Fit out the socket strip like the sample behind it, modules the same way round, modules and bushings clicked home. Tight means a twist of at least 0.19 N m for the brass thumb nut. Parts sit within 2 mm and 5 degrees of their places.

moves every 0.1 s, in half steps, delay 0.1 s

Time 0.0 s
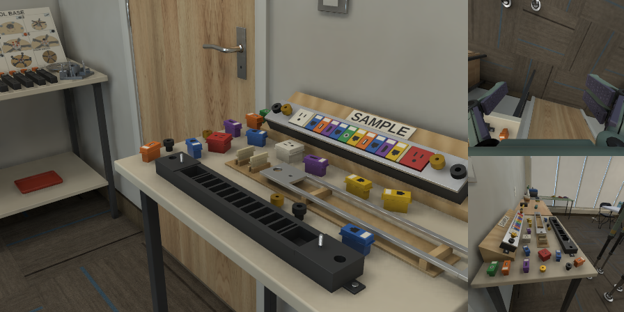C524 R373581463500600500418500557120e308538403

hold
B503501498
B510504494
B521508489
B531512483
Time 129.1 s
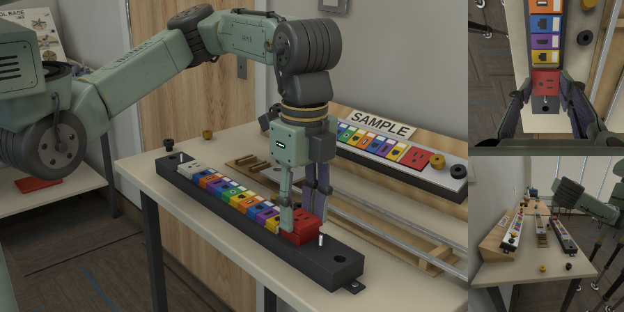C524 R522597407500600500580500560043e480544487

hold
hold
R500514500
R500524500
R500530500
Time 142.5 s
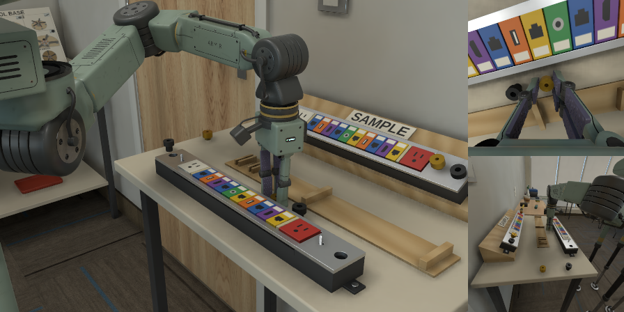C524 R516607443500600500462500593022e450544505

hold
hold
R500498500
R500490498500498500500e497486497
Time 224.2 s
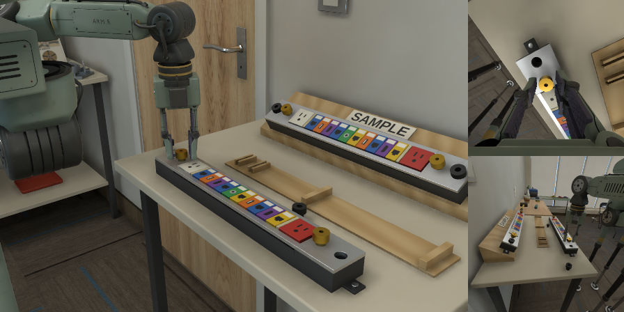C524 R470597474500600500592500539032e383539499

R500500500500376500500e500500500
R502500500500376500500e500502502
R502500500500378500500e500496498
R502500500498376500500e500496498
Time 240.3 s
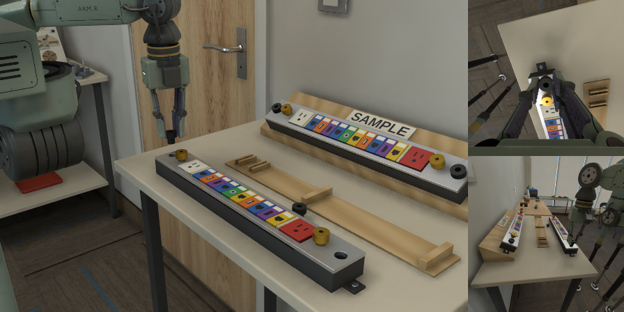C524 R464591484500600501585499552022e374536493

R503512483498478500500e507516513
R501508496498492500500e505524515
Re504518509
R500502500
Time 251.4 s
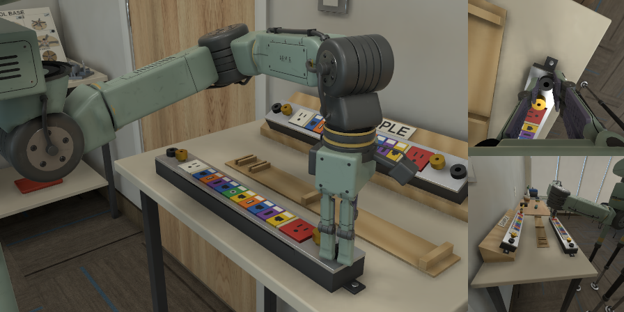C524 R534599391501600500446500416026e495550473

hold
hold
R500498498
R500492500
R496480501500500500524
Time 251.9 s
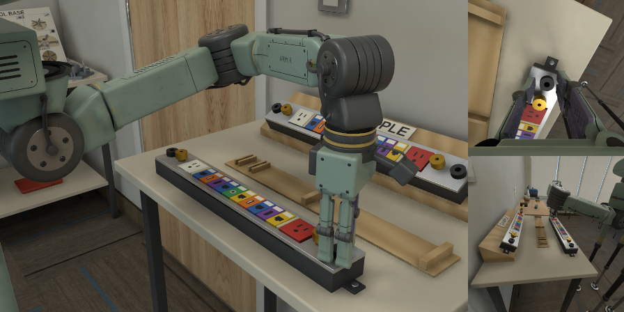C524 R534599391501600500446500416036e495550473

R486464509
R471446516e481470514
R458430523e472460520
R452422524e470460521
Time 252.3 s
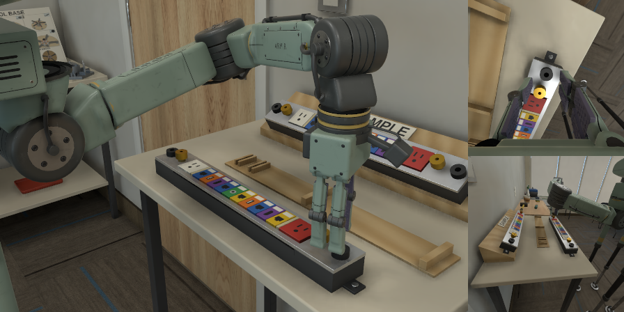C524 R530590394501600500446500416055e492545476

R463426520e476466513
R478438513e486472503
R491458506e493480497
R496478501
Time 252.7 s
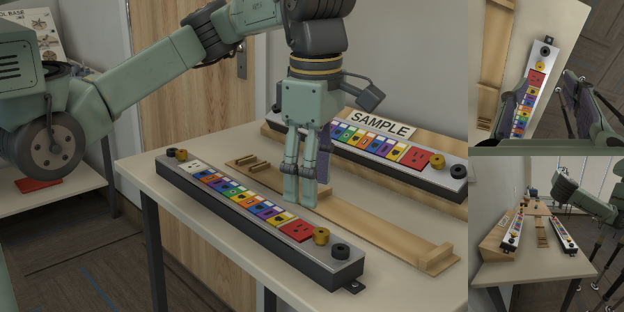C524 R523577397501600500446500416060e488540478

R500492500
hold
hold
hold
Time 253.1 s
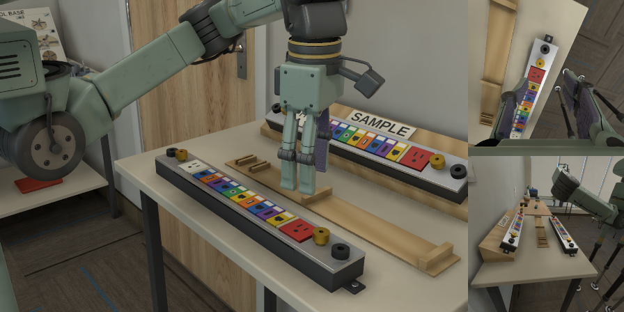C524 R523573397501600500446500416060e488538477

hold
hold
hold
hold
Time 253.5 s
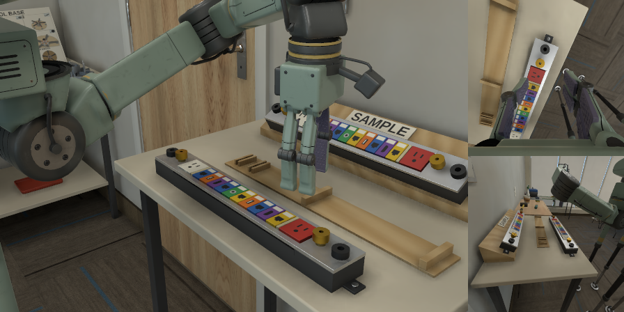C524 R523574397501600500446500416060e488538477

hold
hold
hold
hold
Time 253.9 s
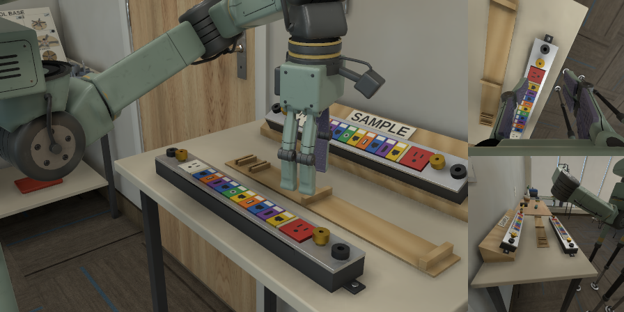C524 R523574397501600500446500416060e488538477

done
